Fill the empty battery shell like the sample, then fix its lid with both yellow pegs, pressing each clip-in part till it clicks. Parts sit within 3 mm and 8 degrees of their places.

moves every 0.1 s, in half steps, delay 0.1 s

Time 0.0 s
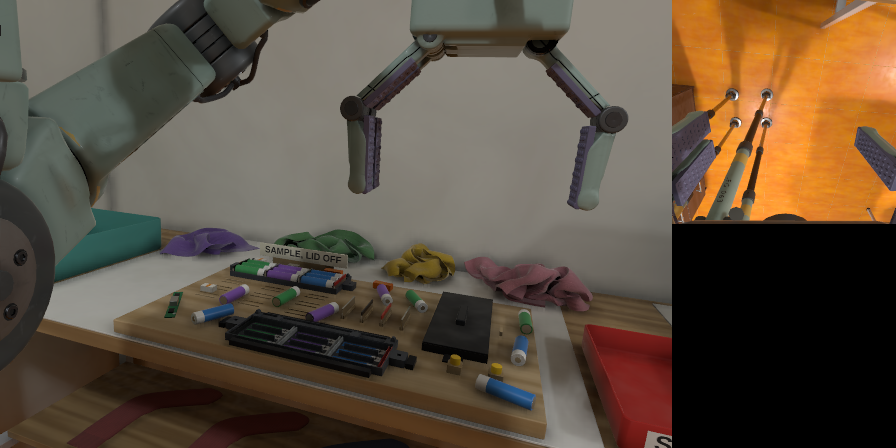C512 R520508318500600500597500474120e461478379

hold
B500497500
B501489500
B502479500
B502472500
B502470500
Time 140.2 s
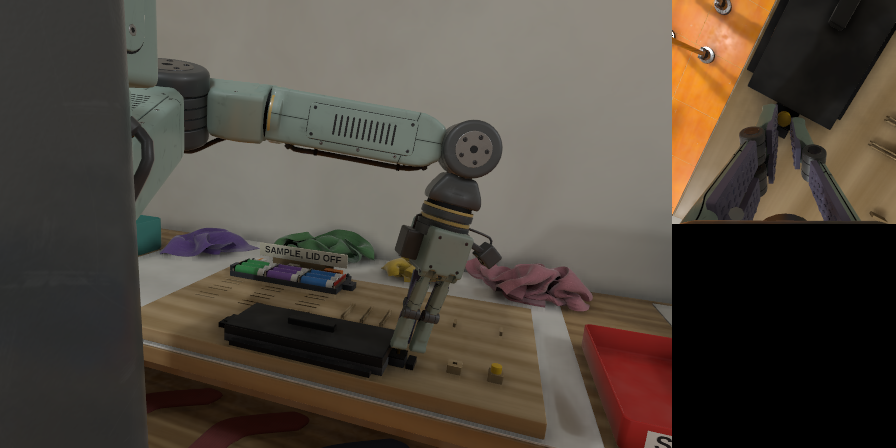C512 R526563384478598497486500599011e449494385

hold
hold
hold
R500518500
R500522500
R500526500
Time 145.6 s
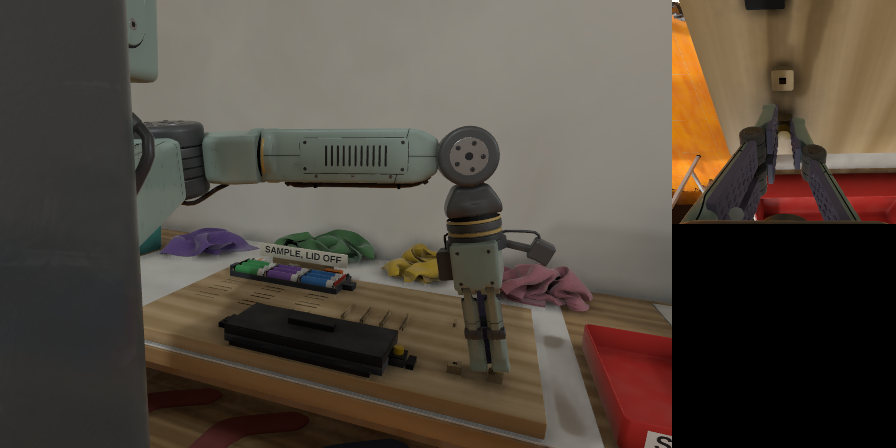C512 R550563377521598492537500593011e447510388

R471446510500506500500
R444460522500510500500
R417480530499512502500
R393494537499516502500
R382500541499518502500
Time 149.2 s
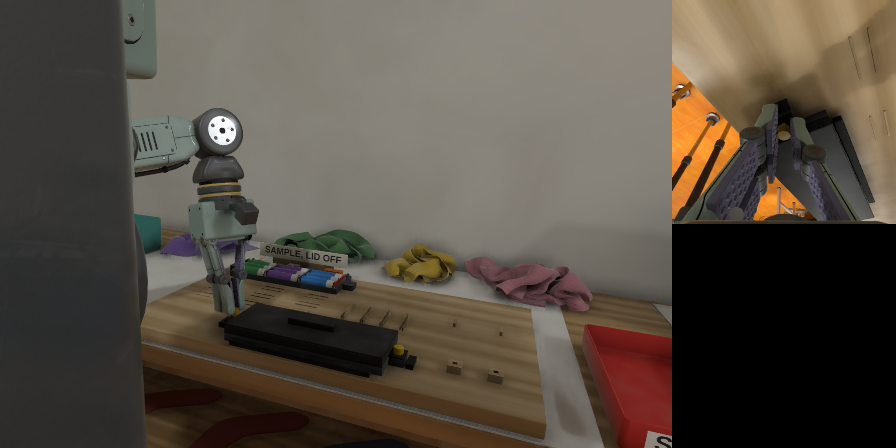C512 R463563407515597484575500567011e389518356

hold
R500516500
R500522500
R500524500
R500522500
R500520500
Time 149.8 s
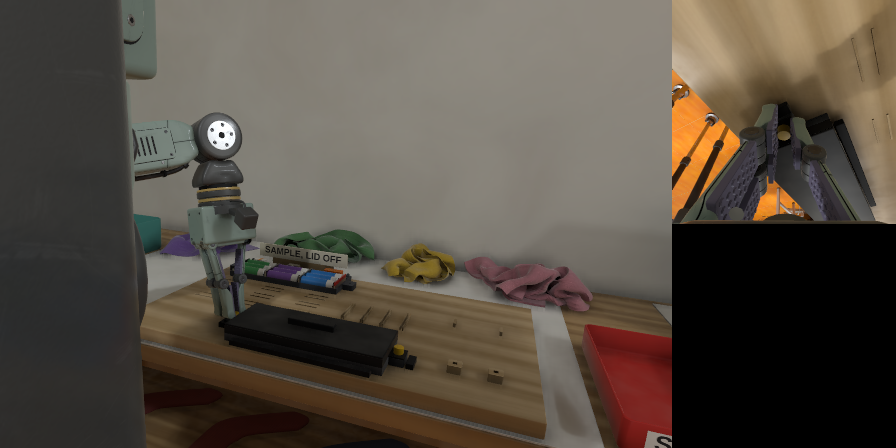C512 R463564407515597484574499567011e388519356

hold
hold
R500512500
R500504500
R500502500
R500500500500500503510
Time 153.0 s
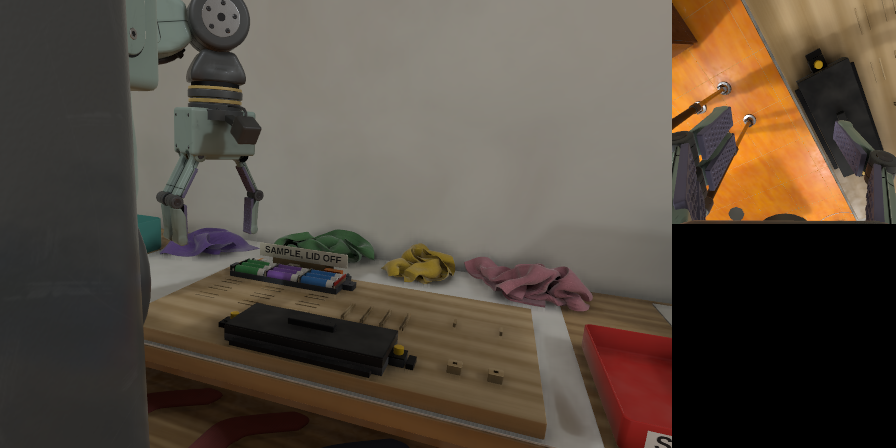C512 R462531388500600500574500567090e386491344

hold
hold
hold
hold
hold
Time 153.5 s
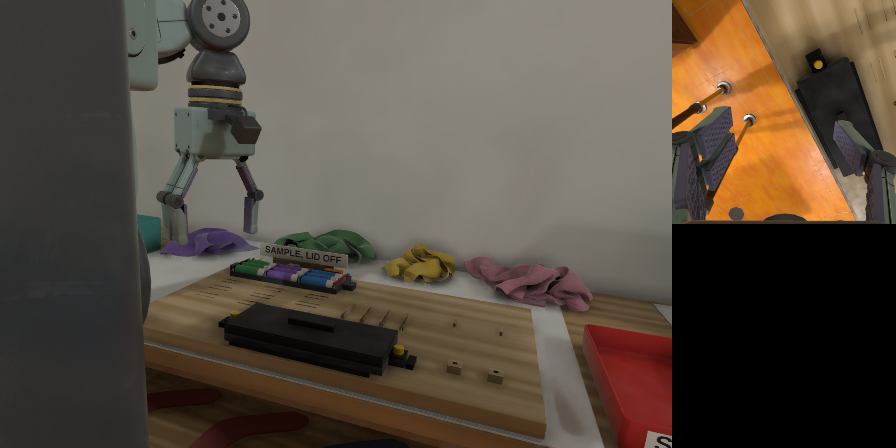C512 R462531388500600500574500567090e386491344

hold
hold
hold
hold
hold
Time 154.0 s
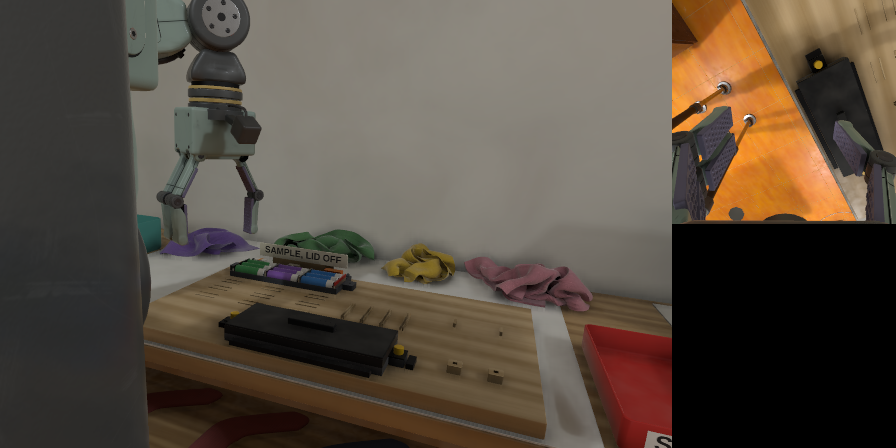C512 R462531388500600500574500567090e386491344

done
